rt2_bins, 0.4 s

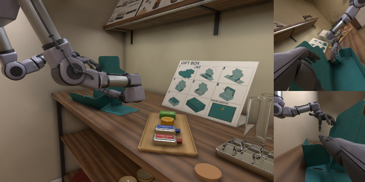R 442 -94 22, -24 61 -75, 31 78 54, 30, tips 56 104 75, 30 143 97, 5 153 102, -20 145 97, -44 121 86. L 481 112 173, 25 -33 -91, -28 88 -39, 96, tips 15 12 123, 26 -106 124, 5 -106 125, -16 -106 122, -40 -102 103. Base. Camera -101 -837 266, 72 67 -18, 69 -73 1

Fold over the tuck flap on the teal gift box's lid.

0 128 128 128 128 128 128 176 128 128 128 128 128 128 128 128 128 128 128 128 128 128 128 133 121 167 84 112 161 0 128 128 128 128 128 128 128 128 128 128 128 128 128 128 128 128 128 128
